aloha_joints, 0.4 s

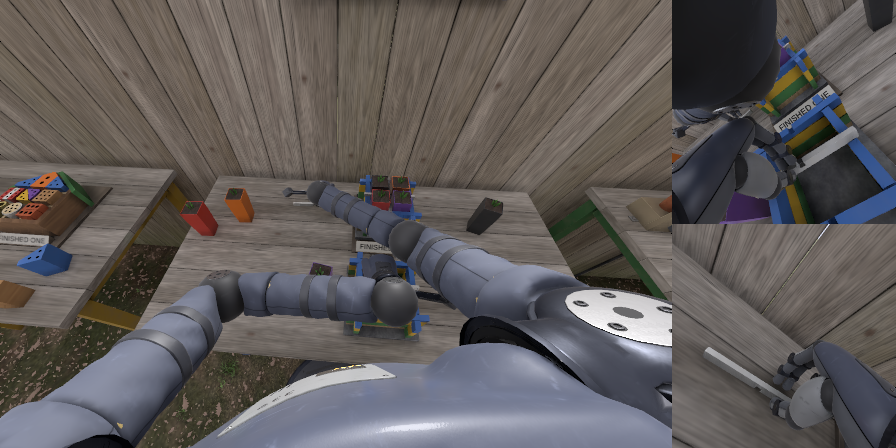R joints 47 5 -54 47 1 -55 66, 704 -111 27, 10 -3 -99, 95 -29 11, 16, tips 15 31 124, 24 62 126, 6 62 125, -10 40 66, -21 39 59. L joints 47 -10 -95 107 11 -104 84, 292 -183 150, 0 0 -100, -94 33 0, 2, tips 14 -38 124, 24 -54 125, 7 -55 126, -10 -43 56, -22 -42 51. Torso joints 801. Base. Camera 120 -18 702, 56 -15 -82, -26 -97 0
[0.820, -0.166, -1.654, 1.874, 0.197, -1.812, 1.468, 0.02, 0.014, -0.038, 0.124, 0.024, -0.054, 0.125, 0.007, -0.055, 0.126, -0.010, -0.043, 0.056, -0.022, -0.042, 0.051, 0.818, 0.096, -0.947, 0.822, 0.010, -0.957, 1.150, 0.16, 0.015, 0.031, 0.124, 0.024, 0.062, 0.126, 0.006, 0.062, 0.125, -0.010, 0.040, 0.066, -0.021, 0.039, 0.059, 0.801, 0.000, 0.000, 0.000]

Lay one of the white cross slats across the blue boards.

[0.820, -0.169, -1.654, 1.872, 0.198, -1.814, 1.467, 0.00, 0.017, -0.055, 0.117, 0.022, -0.048, 0.122, 0.006, -0.045, 0.122, -0.010, -0.044, 0.056, -0.022, -0.042, 0.051, 0.835, 0.096, -1.006, 0.787, 0.036, -0.932, 1.192, 0.17, 0.015, 0.031, 0.124, 0.024, 0.063, 0.125, 0.006, 0.062, 0.125, -0.010, 0.040, 0.066, -0.021, 0.039, 0.059, 0.800, 0.000, 0.000, 0.000]
